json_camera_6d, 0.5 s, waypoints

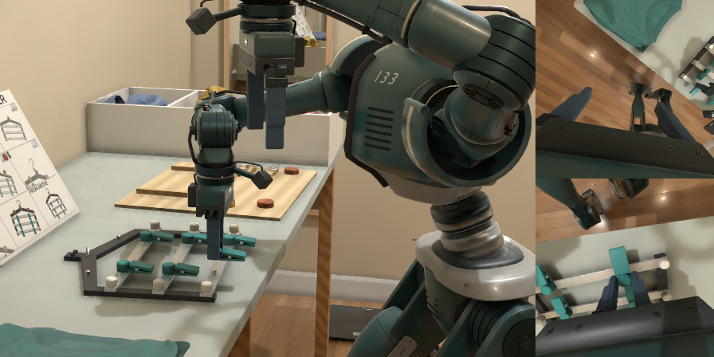R -90 121 1514, -2 97 25, -11 25 -96, 23. L -4 -61 1088, -2 97 25, -20 -25 95, 110. Base. Camera 556, 2 -97 -25
{"right": {"position": [-0.090, 0.121, 1.514], "rotation": [0.994, 0.047, -0.099, -0.108, 0.246, -0.963], "gripper": 0.023}, "left": {"position": [-0.004, -0.061, 1.088], "rotation": [-0.979, 0.034, -0.199, -0.201, -0.246, 0.948], "gripper": 0.110}, "base": [0.000, 0.000, 0.000]}

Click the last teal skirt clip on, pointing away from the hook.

{"right": {"position": [-0.090, 0.136, 1.515], "rotation": [0.994, 0.045, -0.098, -0.106, 0.246, -0.963], "gripper": 0.013}, "left": {"position": [-0.004, -0.061, 1.088], "rotation": [-0.980, 0.033, -0.199, -0.201, -0.246, 0.948], "gripper": 0.110}, "base": [0.000, 0.000, 0.000]}
